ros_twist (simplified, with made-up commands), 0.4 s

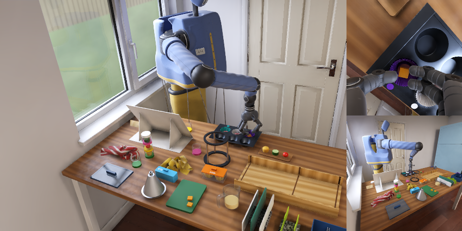R 561 23 43, 0 1 -100, -37 -93 -1, 21, tips 0 -25 159, 15 19 160, -15 19 160. Base. Camera 1796 -1179 1132, -78 41 -47, 51 85 -10

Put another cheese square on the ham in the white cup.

twist: {linear: {x: 0.005, y: -0.008, z: 0.035}, angular: {x: 0.00, y: -0.02, z: 0.00}}
gripper: {position: 0.039}
thumb: {thumb_x: 0.000, thumb_y: -0.014, thumb_z: 0.000}
index: {index_x: 0.000, index_y: 0.021, index_z: 0.000}
middle: {middle_x: 0.000, middle_y: 0.021, middle_z: 0.000}
cmd_vel: {linear: {x: 0.000, y: 0.000}, angular: {z: 0.000}}
